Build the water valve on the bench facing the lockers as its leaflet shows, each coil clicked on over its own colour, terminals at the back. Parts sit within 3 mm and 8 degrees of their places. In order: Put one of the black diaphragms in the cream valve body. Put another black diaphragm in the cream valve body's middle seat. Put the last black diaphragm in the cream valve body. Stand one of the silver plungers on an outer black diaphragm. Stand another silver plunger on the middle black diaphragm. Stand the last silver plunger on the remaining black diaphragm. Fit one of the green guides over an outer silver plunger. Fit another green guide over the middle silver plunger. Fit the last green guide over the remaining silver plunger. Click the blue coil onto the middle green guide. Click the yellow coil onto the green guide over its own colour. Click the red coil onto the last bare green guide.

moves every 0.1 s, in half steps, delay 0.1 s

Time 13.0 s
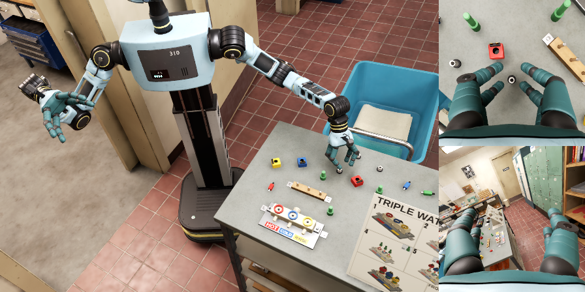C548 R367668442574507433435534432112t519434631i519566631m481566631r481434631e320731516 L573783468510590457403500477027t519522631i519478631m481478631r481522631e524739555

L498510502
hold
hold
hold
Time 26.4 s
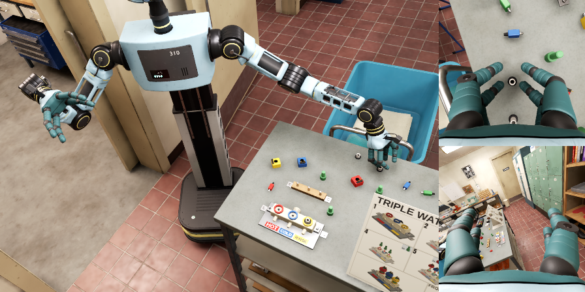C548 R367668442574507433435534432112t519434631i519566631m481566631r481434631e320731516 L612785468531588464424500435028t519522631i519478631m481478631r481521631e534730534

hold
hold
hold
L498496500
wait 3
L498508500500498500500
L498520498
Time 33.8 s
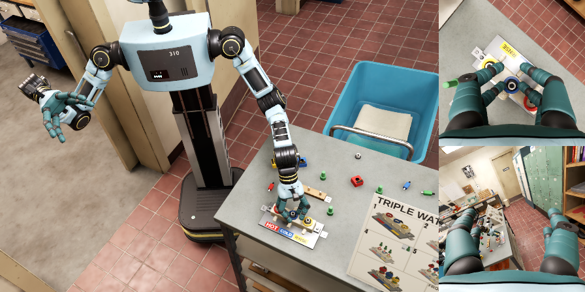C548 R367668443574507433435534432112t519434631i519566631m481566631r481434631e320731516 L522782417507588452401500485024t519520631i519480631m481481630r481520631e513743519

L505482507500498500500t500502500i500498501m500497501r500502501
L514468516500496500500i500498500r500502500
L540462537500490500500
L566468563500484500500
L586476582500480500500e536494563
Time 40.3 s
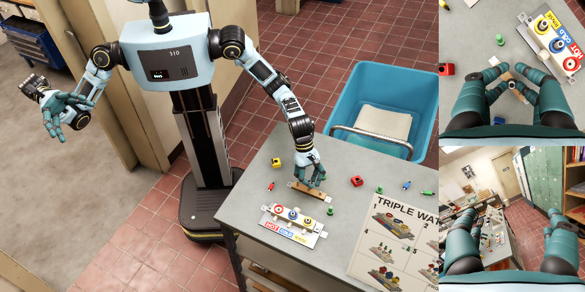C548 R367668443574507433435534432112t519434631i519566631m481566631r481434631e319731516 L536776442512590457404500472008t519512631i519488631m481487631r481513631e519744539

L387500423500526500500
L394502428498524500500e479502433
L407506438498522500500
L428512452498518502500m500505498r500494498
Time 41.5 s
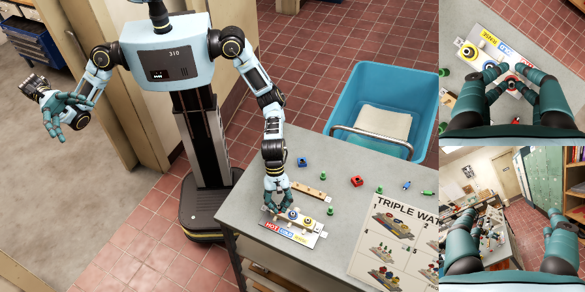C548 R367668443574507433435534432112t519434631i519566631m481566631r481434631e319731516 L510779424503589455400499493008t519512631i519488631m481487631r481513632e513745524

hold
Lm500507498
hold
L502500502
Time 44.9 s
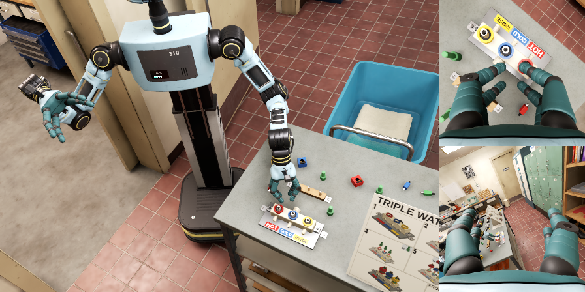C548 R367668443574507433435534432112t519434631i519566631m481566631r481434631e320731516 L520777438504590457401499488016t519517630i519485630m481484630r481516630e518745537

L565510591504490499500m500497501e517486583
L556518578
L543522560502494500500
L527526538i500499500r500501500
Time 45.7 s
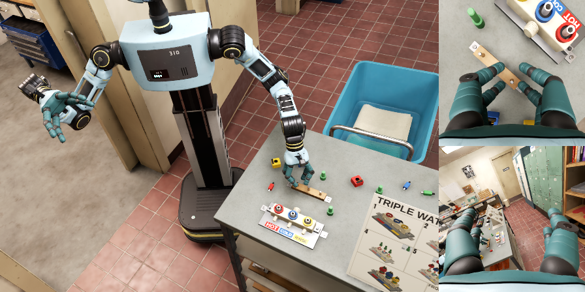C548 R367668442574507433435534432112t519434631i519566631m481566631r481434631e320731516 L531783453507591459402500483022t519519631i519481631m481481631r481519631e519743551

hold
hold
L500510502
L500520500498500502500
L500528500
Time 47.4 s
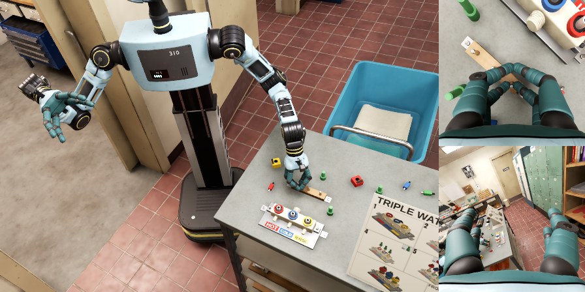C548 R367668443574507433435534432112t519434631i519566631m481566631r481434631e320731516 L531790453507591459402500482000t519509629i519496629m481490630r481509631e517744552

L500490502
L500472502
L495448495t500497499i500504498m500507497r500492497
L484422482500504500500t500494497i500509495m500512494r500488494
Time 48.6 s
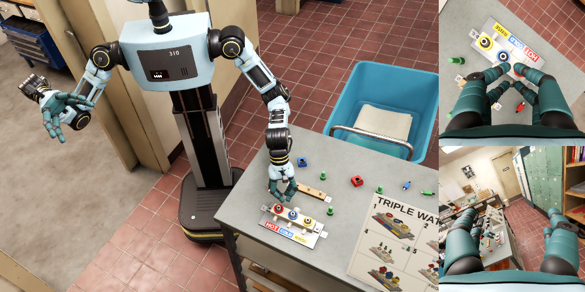C548 R367668442574507433435534432112t519434631i519566631m481566631r481434631e320731516 L513772428504591459400501491003t519510631i519491631m481489632r481511632e517742524

L477520475
Lm500503499
L496508498r500497498
hold
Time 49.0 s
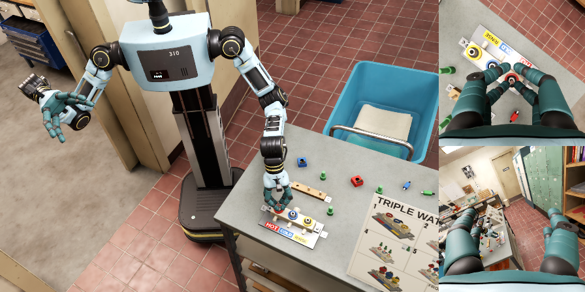C548 R367668443574507433435534432112t519434631i519566631m481566631r481434631e319731516 L510775425504591459400501492003t519510631i519491631m481489632r481511631e515743522

Lm500503499r500496498
hold
hold
L502500502r500496499
L502502502
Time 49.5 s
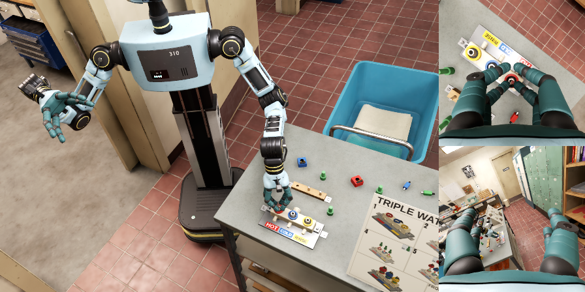C548 R367668443574507433435534432112t519434631i519566631m481566631r481434631e319731516 L510775424504591458400500492003t519510631i519491631m481489632r481511631e515743522

L502506502m500504498
L500510502
L500514502
L499516504r500495499
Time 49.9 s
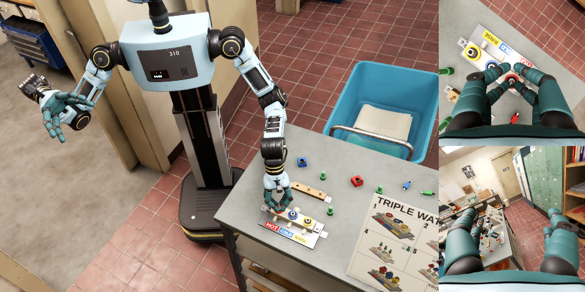C548 R367668443574507433435534432112t519434631i519566631m481566631r481434631e320731516 L510776424504591458400500492003t519510631i519491631m481490631r481511631e515743522

L499514504
L499512504t500506500i500493500m500497499r500502499
L500508502t500508500i500492500m500495498r500505498
Lm500494498r500506498
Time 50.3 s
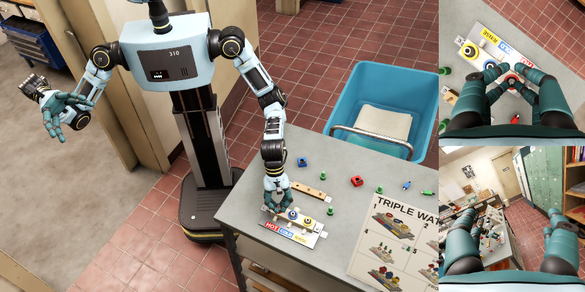C548 R367668443574507433435534432112t519434631i519566631m481566631r481434631e319731516 L510779424504591458400500492012t519515631i519486631m481487630r481512631e514744523

L500502502m500495500r500505500
Lm500497501r500504501
hold
Lm500499501
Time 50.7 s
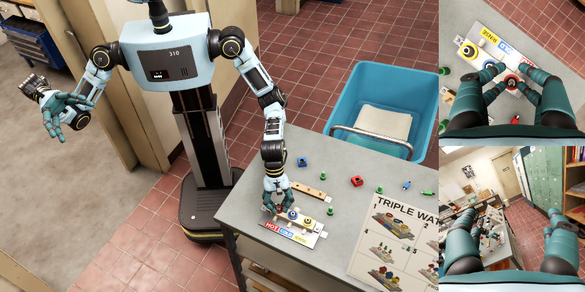C548 R367668443574507433435534432112t519434631i519566631m481566631r481434631e320731516 L510779424504591458400500492019t519518631i519483631m481482631r481517631e514744523

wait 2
L503482504t500501500i500498500m500499500r500502500
L511466509500498500500
L537460529500494500500m500499500
L566466551498492500500
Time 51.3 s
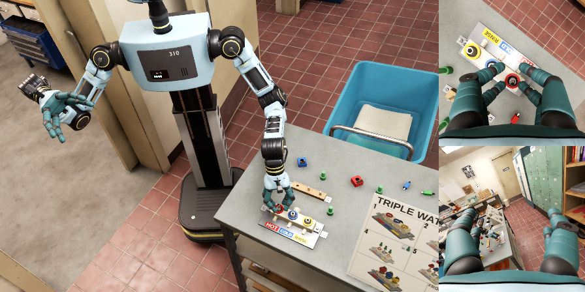C548 R367668442574507433435534432112t519434631i519566631m481566631r481434631e319731516 L512775426504591458400500491022t519519631i519481631m481482631r481519631e516743523

L592480570498488500500
L603492580498488500500
L606506582498486500500
L605520580500486500500
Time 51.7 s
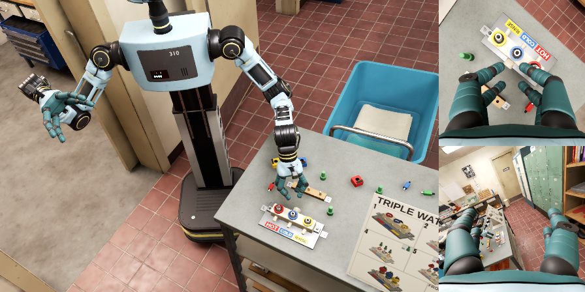C548 R367668443574507433435534432112t519434631i519566631m481566631r481434631e320731516 L527773437506590457401500485022t519519631i519481631m481481631r481519631e521742535

L590534568500488500500e514490566
L570544553500490500500
L544544536500492498500
L523540521
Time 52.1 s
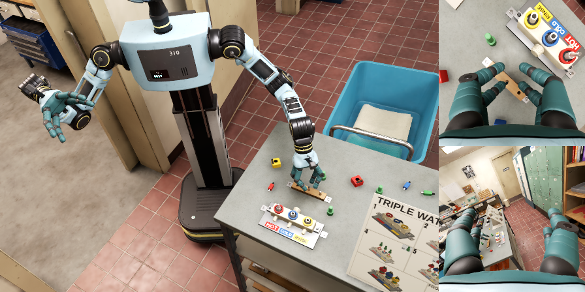C548 R367668443574507433435534432112t519434631i519566631m481566631r481434631e320731516 L540780446508590458402499479022t519519631i519481631m481481631r481519631e522741545

hold
hold
L500504502
hold
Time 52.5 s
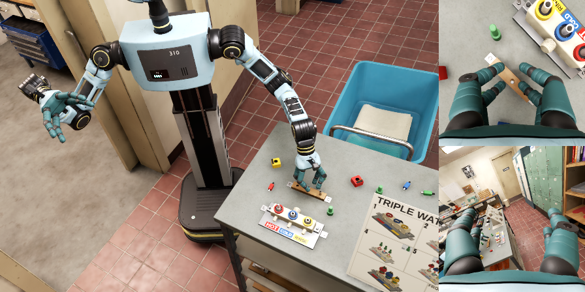C548 R367668442574507433435534432112t519434631i519566631m481566631r481434631e320731516 L541783447510590458402500478022t519519631i519481631m481481631r481519631e522742546

hold
hold
L500508500498498500500
L498518500
L498526500
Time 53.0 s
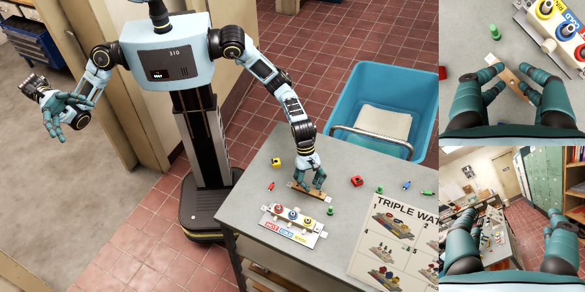C548 R367668443574507433435534432112t519434631i519566631m481566631r481434631e320731516 L541784447510590458403500477022t519519631i519481631m481481631r481519631e521742546

L498530500t500496500i500505500m500505500r500495500
L498526502
L500520502t500496500i500505500
L500512502498500500500t500496500i500505500m500505500r500495500
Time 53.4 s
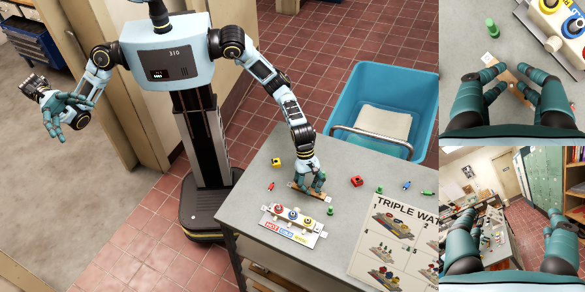C548 R367668443574507433435534432112t519434631i519566631m481566631r481434631e320731516 L541789447510590457403500477014t519515631i519485631m481485631r481515631e520743546

Lt500496500i500505500m500505500r500495500
Li500502500m500502500r500498500
Lt500497499i500505498m500505498r500495498
Lt500494498i500510496m500510496r500490496
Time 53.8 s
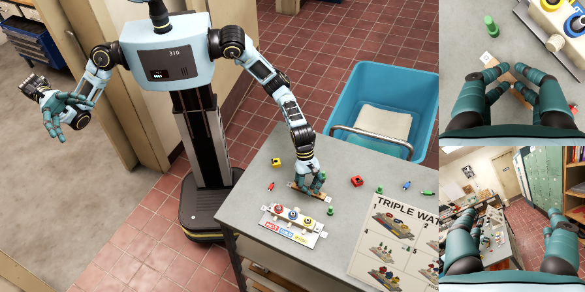C548 R367668443574507433435534432112t519434631i519566631m481566631r481434631e320731516 L541789447510590457403500477006t519511631i519489631m481489631r481511631e519743546

Lt500493497i500512495m500512495r500488495
L500498502
Lt500499500i500502500m500506498r500494498
L500488502t500502501i500498501m500502499r500498499
L500470502
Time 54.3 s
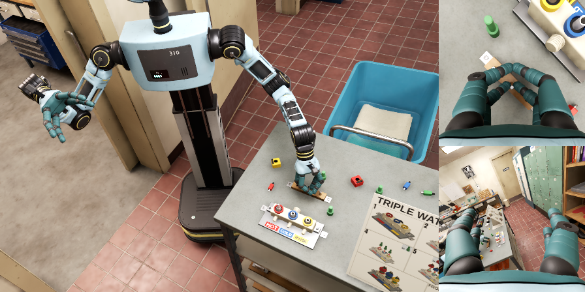C548 R367668443574507433435534432112t519434631i519566631m481566631r481434631e320731516 L541789447510590457403500477000t519508630i519495629m481490630r481510630e520743546

L495444493500502500500t500501500m500503499r500497499
L487418478500504500500t500497499i500504498m500508497r500492497
L472412454500506500500t500495497i500508496m500512495r500488495
L453422427502506500500m500511495r500489495
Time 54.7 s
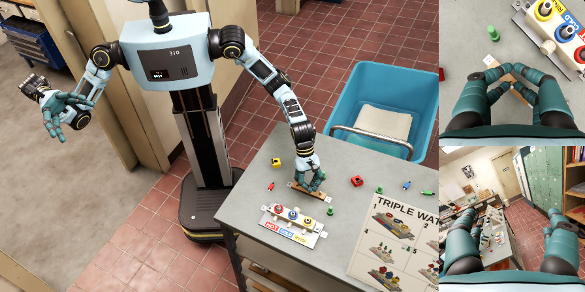C548 R367668443574507433435534432112t519434631i519566631m481566631r481434631e320731516 L540780445510590457402500478000t519508630i519494629m481490630r481510630e522742542

L440442403502508500500t500499499i500502499m500507497r500493497e507488398
L432464390500508500500t500502501i500498501m500502499r500498499
L433482392500508500500
L440496403r500497499
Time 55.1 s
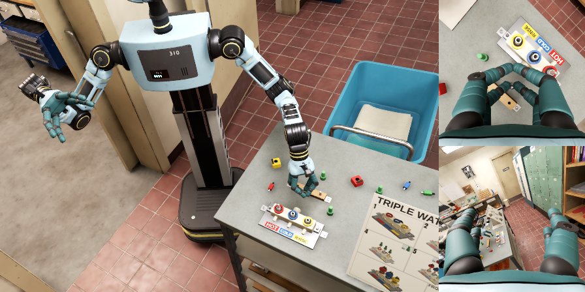C548 R367668442574507433435534432112t519434631i519566631m481566631r481434631e319731516 L530772430508590457402500482000t519509630i519494629m481490630r481510630e521740525

L451508427498506500500t500497499i500503498m500507497r500492497
L468518453t500494498i500508496m500512495r500489495
L481518475t500495498r500489495
Lt500499499i500502499m500507497r500493497
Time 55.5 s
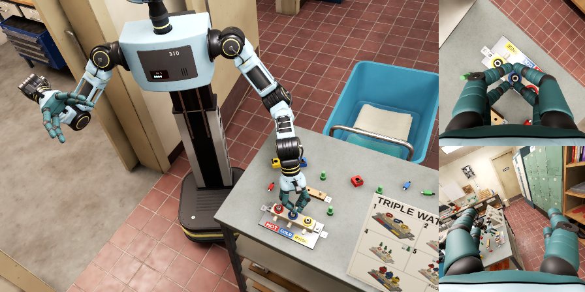C548 R367668442574507433435534432112t519434631i519566631m481566631r481434631e319731516 L523773418507590457401500485000t519508629i519495628m481491630r481510630e517740517

L496506498t500502501i500498501m500502499r500498499
L500502500500500502500
hold
Lt500497499i500504499m500507497r500493497
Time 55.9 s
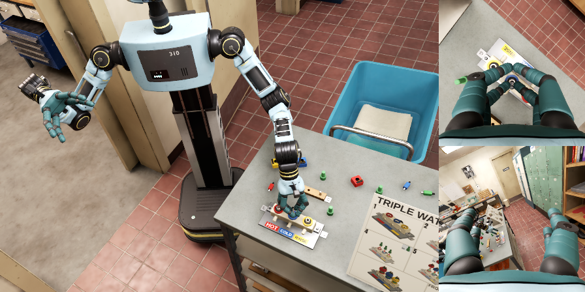C548 R367668443574507433435534432112t519434631i519566631m481566631r481434631e319731516 L522774417506590457401500485000t519509630i519494629m481490630r481511630e517740516

Lt500494497i500508496m500511495r500489495
L500500502m500511495
L500504502t500499500i500502499m500507498r500493498
L500508502t500502501i500498501m500502500r500498500
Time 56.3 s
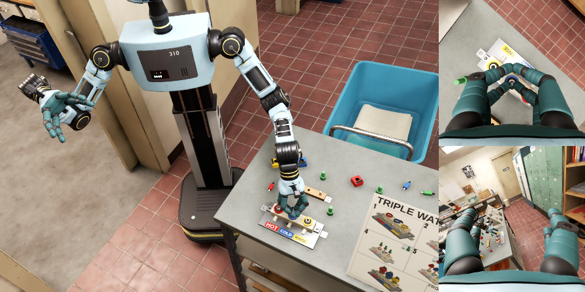C548 R367668443574507433435534432112t519434631i519566631m481566631r481434631e319731516 L522775417506590457401500485000t519508629i519495628m481491630r481510630e517740516

L500512502i500498501m500502499
L500516502m500503499r500497499
L500516502t500497499i500503499m500507497r500492497
L500516502t500494497i500508496m500511495r500488495
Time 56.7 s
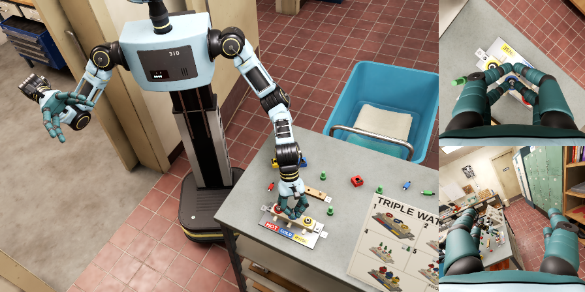C548 R367668443574507433435534432112t519434631i519566631m481566631r481434631e319731516 L522777417506590457401500485000t519509630i519494629m481490630r481510631e516740516

L500512502t500495498i500507497r500489495
L499508504t500499499i500502499m500506497r500494497
Lt500506501i500494501m500498499r500502499
L502502502t500509502i500488503m500493501r500507501
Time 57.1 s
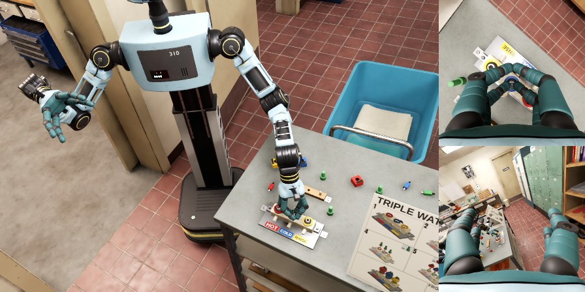C548 R367668443574507433435534432112t519434631i519566631m481566631r481434631e319731516 L522779417506590457401500485000t519509629i519494629m481490630r481510630e516740517

Lt500508502i500488502m500492501r500508501
Lt500505501
hold
Lm500499500r500501500
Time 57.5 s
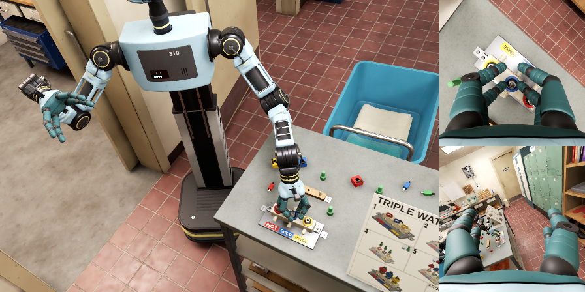C548 R367668443574507433435534432112t519434631i519566631m481566631r481434631e319731516 L522779417506590457401500485018t519517631i519483631m481483631r481517631e516740517

hold
hold
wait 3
L499480504t500502500i500499500m500498500r500502500
L507462509500498500500
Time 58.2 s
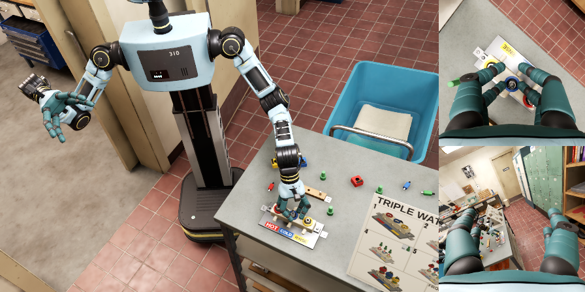C548 R367668443574507433435534432112t519434631i519566631m481566631r481434631e319731516 L522779417506590457401500485019t519517631i519482631m481482631r481518631e516740517

L530450530498496500500r500501500
L558454554498494500500
L581468577498492498500
L595486589498490498500
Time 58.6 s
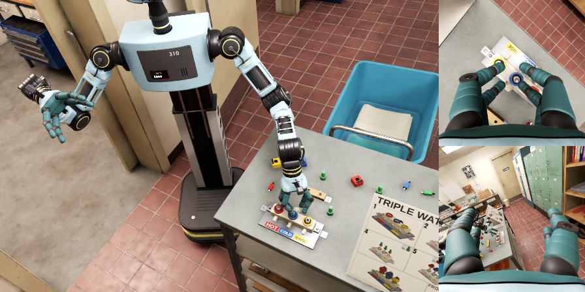C548 R367668442574507433435534432112t519434631i519566631m481566631r481434631e320731516 L528772422507590456401500483022t519519631i519481631m481481631r481519631e520740522

L601506594498488498500e535492585
L599522592498488500500
L583540575498490500500
L563554559498492498500
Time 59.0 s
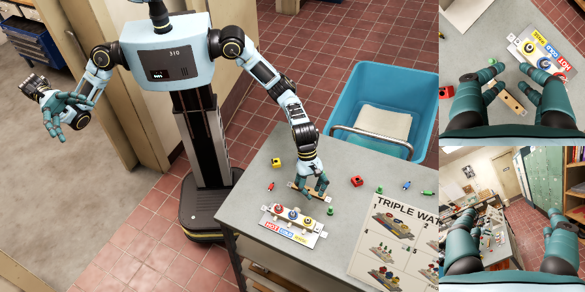C548 R367668443574507433435534432112t519434631i519566631m481566631r481434631e320731516 L544773436510589455403499477022t519519631i519481631m481481631r481519631e525739536

L540554537500494498500
L519546521500496498500
L509528511
L501514506
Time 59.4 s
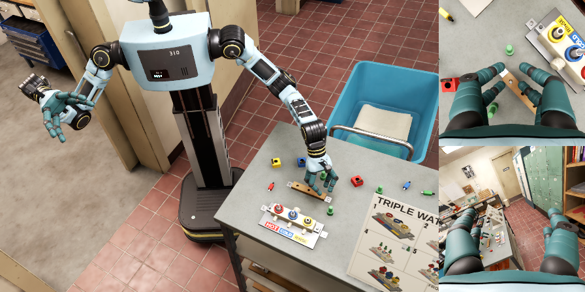C548 R367668443574507433435534432112t519434631i519566631m481566631r481434631e320731516 L550782442512589455403500474022t519519631i519481631m481481631r481519631e524740540

hold
hold
hold
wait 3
L498498500
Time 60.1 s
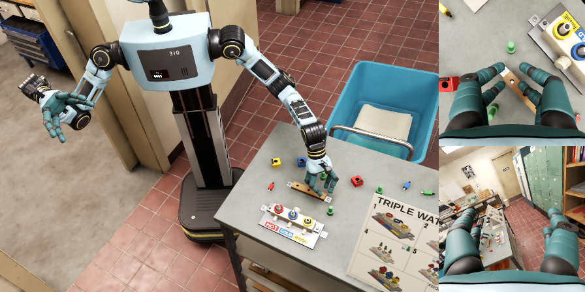C548 R367668443574507433435534432112t519434631i519566631m481566631r481434631e320731516 L551783442512589456404500474022t519519631i519481631m481481631r481519631e524740540

hold
hold
L500498502
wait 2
L500508500
L500518500500498500500
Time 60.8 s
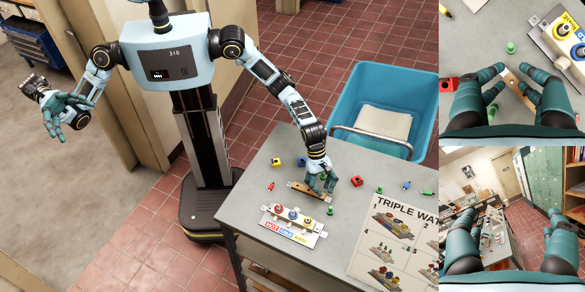C548 R367668443574507433435534432112t519434631i519566631m481566631r481434631e320731516 L551783442512589456404500474022t519519631i519481631m481481631r481519631e524740540

L500528500
L500530502t500495500i500505500m500505500r500495500
L500526502
L500520502t500495500r500495500
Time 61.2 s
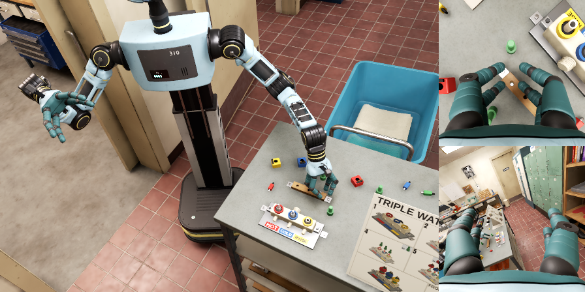C548 R367668443574507433435534432112t519434631i519566631m481566631r481434631e320731516 L551787441513589456404500473018t519517631i519483631m481483631r481517631e522741540

Lt500495500i500505500m500505500r500495500
Lt500495500i500505500m500505500r500495500
L500502502t500498500i500502500m500502500r500498500
Lt500496498i500505498m500505498r500494498
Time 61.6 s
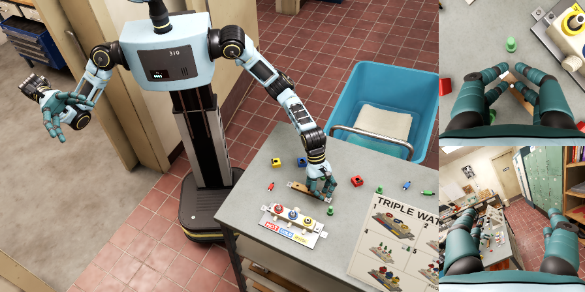C548 R367668443574507433435534432112t519434631i519566631m481566631r481434631e320731516 L551789441513589456404500473006t519511631i519489631m481488631r481511631e522742539

Lt500493497i500509496m500510496r500490496
Lt500492497i500512495m500513495r500487495
Lm500512495r500488495
Lt500499499i500503499m500506497r500494497
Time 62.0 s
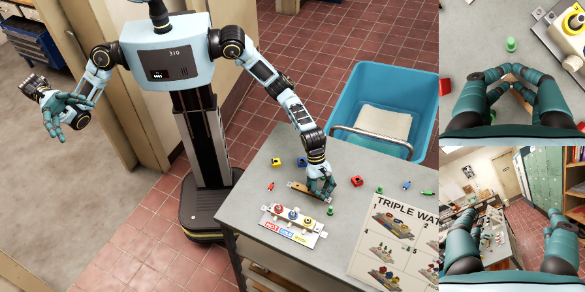C548 R367668443574507433435534432112t519434631i519566631m481566631r481434631e320731516 L551789441513589456404500473000t519506629i519494629m481490630r481509630e522742539

L500488502t500504502i500496502m500500501r500501501
L500470502
L495444493500502500500m500501501
L487418478r500499500
L474410452500504500500m500502500
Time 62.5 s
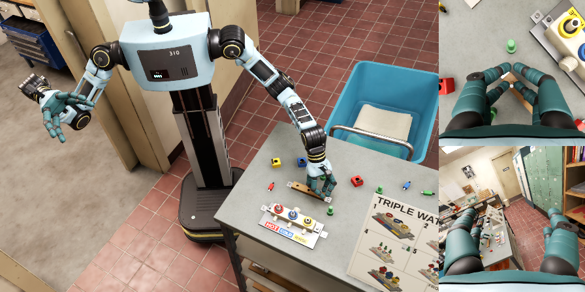C548 R367668443574507433435534432112t519434631i519566631m481566631r481434631e320731516 L550784441513589456404500473003t519510631i519491631m481489632r481511632e523741538

L458420422500506500500r500498500e514480425
L446442400500506502500m500502499r500498499
L440464387500506502500m500503499r500497499
L440482389498506500500
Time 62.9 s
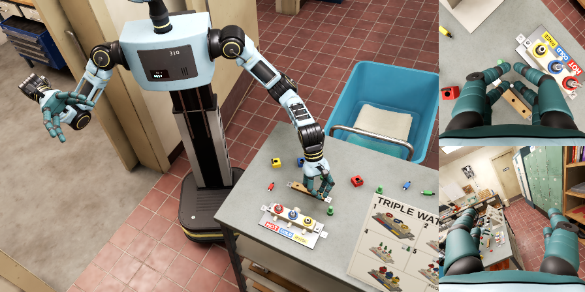C548 R367668443574507433435534432112t519434631i519566631m481566631r481434631e320731516 L544772428511589456403500476003t519510631i519491631m481489632r481511632e524738524

L444496400498506500500
L456506422m500503499r500497499
L470516450498504500500
L481518473
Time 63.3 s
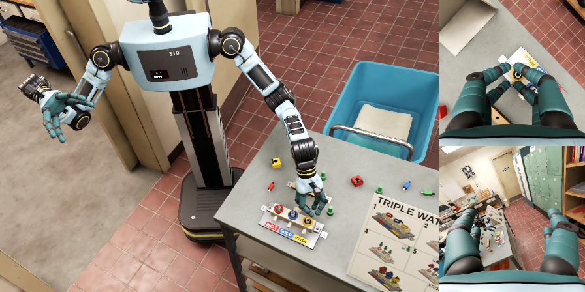C548 R367668442574507433435534432112t519434631i519566631m481566631r481434631e320731516 L535772412510589455402500478003t519510631i519490631m481489632r481511632e519736512

L491514491m500503498r500496498
hold
hold
L500500502
